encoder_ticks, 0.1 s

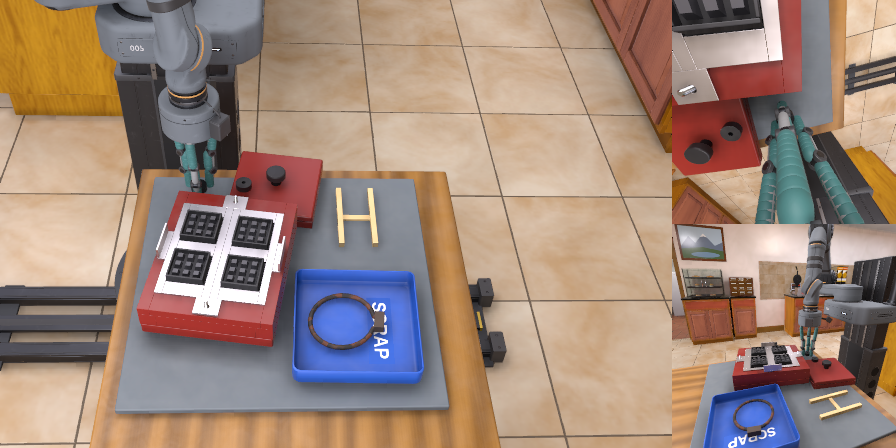R joints 73 -120 43 122 -4 17 15, 321 84 897, 0 0 -100, 48 -88 0, 26. Torso joints 845. Base. Camera 1354 245 1895, -68 6 -73, 4 100 5
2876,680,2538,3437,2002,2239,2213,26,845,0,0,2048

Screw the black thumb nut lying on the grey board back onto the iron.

2836,728,2453,3437,1977,2337,2154,17,845,0,0,2048
